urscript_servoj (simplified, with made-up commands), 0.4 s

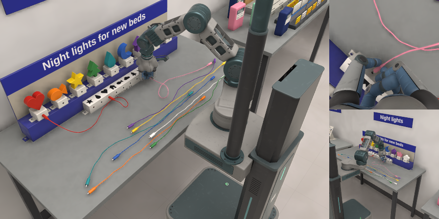R joints 65 -85 40 91 14 43 -82, 586 -52 31, 15 -13 -98, -2 99 -14, 3, tips 0 -22 156, -16 0 128, 0 0 145, 22 0 96. Torso joints 575. Base. Camera -391 924 1056, 49 -56 -67, -75 -66 0
servoj([1.1308, -1.4817, 0.6962, 1.5838, 0.2432, 0.7454, -1.4272])
rq_move(251)
set_thumb([0.000, -0.022, 0.156])
set_index([-0.016, 0.000, 0.128])
set_middle([0.000, 0.000, 0.145])
set_ring([0.022, 0.000, 0.096])
set_torso([0.575])
set_base([0.000, 0.000, 0.0000])

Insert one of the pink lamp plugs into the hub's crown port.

servoj([1.1123, -1.4539, 0.7114, 1.5571, 0.2421, 0.7536, -1.4480])
rq_move(255)
set_thumb([0.000, -0.008, 0.150])
set_index([-0.017, 0.000, 0.127])
set_middle([0.000, -0.012, 0.136])
set_ring([0.023, 0.000, 0.099])
set_base([0.000, 0.000, 0.0001])
